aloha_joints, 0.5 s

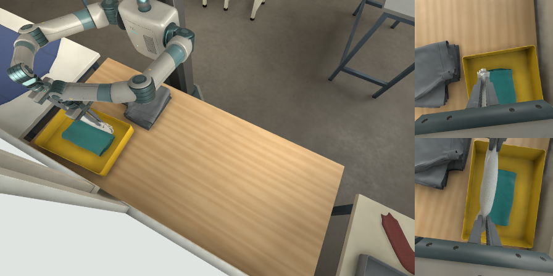R joints 93 34 -77 86 99 -97 -40, 665 -169 979, -3 19 -98, 100 6 -1, 11. L joints 106 11 -98 77 102 -99 158, 653 45 980, -3 19 -98, 100 6 -1, 10. Torso joints 609. Base. Camera 837 773 1986, -35 -17 -92, -47 88 1
[1.842, 0.190, -1.706, 1.344, 1.785, -1.735, 2.763, 0.08, 1.619, 0.598, -1.341, 1.504, 1.728, -1.690, -0.691, 0.09, 0.609, 0.000, 0.000, 0.000]

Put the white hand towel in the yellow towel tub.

[1.793, 0.185, -1.727, 1.375, 1.752, -1.690, 2.804, 0.04, 1.558, 0.628, -1.350, 1.547, 1.690, -1.645, -0.702, 0.05, 0.610, 0.000, 0.000, 0.000]
